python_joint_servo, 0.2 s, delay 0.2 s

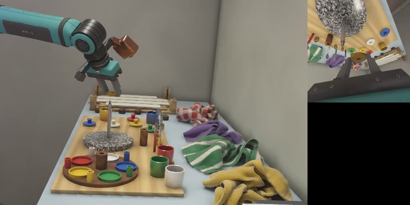R joints 18 -2 98 35 78 -83, 674 -66 184, 29 50 -82, -87 50 0, 45. Camera 797 -1296 428, 2 98 -22, 100 0 7
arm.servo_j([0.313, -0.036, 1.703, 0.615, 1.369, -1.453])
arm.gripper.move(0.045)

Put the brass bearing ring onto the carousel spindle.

arm.servo_j([0.407, -0.009, 1.669, 0.618, 1.428, -1.526])
arm.gripper.move(0.035)
